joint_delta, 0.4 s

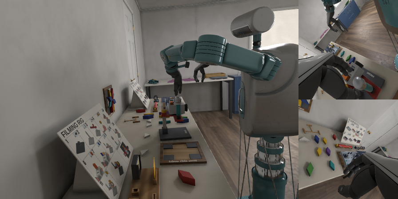R joints 119 63 -91 139 74 -106 105, 408 -278 285, 0 0 -100, 82 -57 0, 31, tips 15 24 124, 24 69 126, 7 70 125. L joints 123 52 -107 104 128 -60 -43, 461 166 279, 3 2 -100, -7 100 2, 48, tips 15 -15 124, 24 -78 125, 6 -79 126. Torso joints 291. Base. Camera 193 1166 454, 39 -90 -19, -92 -38 -8

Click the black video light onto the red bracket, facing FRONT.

R501499500500500499501501t499500500i500500500m500500500 L556528446575416589698501t500500500i500500500m500500500 B500500500
